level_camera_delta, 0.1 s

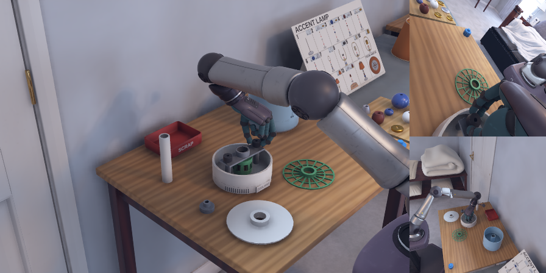R 121 769 1255, 0 100 0, 98 0 -20, 19, tips 15 29 125, 24 61 126, 7 65 126, -10 40 66, -21 39 59. Base. Camera 867, -1 52 86, 100 2 0

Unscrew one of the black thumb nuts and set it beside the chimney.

R500501500500500500483t502514496i499496498m499494498r500500497l500500498
